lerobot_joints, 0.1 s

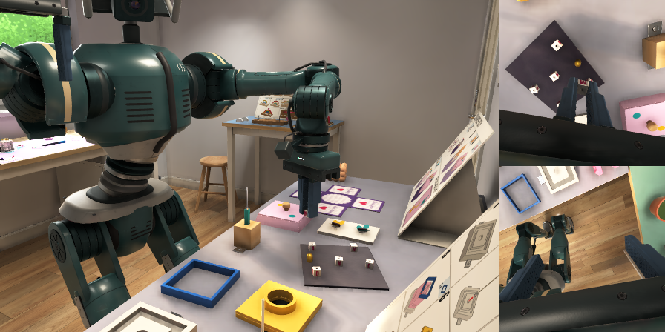R joints 22 128 12 121 -40 99 -149, 254 -330 1196, 0 0 -100, 0 -100 0, 110. L joints 93 27 -97 97 -88 84 -39, 460 78 934, 2 0 -100, -95 32 -2, 14. Torso joints 382. Base. Camera 780 -523 1199, -59 76 -26, 79 62 0
{"right_j1.pos": 22.1, "right_j2.pos": 127.9, "right_j3.pos": 11.5, "right_j4.pos": 120.9, "right_j5.pos": -40.4, "right_j6.pos": 98.6, "right_j7.pos": -148.9, "right_grip.pos": 100, "left_j1.pos": 93.5, "left_j2.pos": 26.9, "left_j3.pos": -97.1, "left_j4.pos": 97.0, "left_j5.pos": -88.4, "left_j6.pos": 83.6, "left_j7.pos": -38.6, "left_grip.pos": 12, "t1.pos": 381.7, "forward.pos": 0.0, "left.pos": 0.0, "turn_left.pos": 0.0}

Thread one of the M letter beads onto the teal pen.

{"right_j1.pos": 22.2, "right_j2.pos": 127.9, "right_j3.pos": 11.5, "right_j4.pos": 120.9, "right_j5.pos": -40.4, "right_j6.pos": 98.6, "right_j7.pos": -148.9, "right_grip.pos": 100, "left_j1.pos": 95.9, "left_j2.pos": 30.0, "left_j3.pos": -95.5, "left_j4.pos": 108.1, "left_j5.pos": -86.4, "left_j6.pos": 85.4, "left_j7.pos": -22.7, "left_grip.pos": 9, "t1.pos": 381.7, "forward.pos": -0.2, "left.pos": 0.1, "turn_left.pos": 0.0}
